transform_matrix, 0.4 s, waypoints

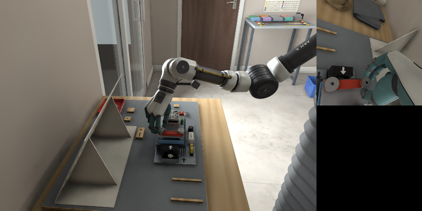R 585 -289 953, 0 -1 -100, 74 67 0, 23, tips 15 28 124, 24 66 125, 6 66 125, -10 40 64, -21 39 59. Base. Camera 728 378 1466, -17 -84 -52, -98 21 -2
matrix: -0.673 0.740 0.003 0.585 0.739 0.673 -0.009 -0.289 -0.008 -0.004 -1.000 0.953; gripper: 0.023; thumb: 0.015 0.028 0.124; index: 0.024 0.066 0.125; middle: 0.006 0.066 0.125; ring: -0.010 0.040 0.064; little: -0.021 0.039 0.059
base: 0.000 0.000 0.000

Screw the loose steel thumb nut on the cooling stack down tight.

matrix: -0.696 0.718 -0.005 0.584 0.718 0.696 0.002 -0.288 0.005 -0.003 -1.000 0.953; middle: 0.006 0.065 0.125; ring: -0.010 0.040 0.065; little: -0.022 0.039 0.060
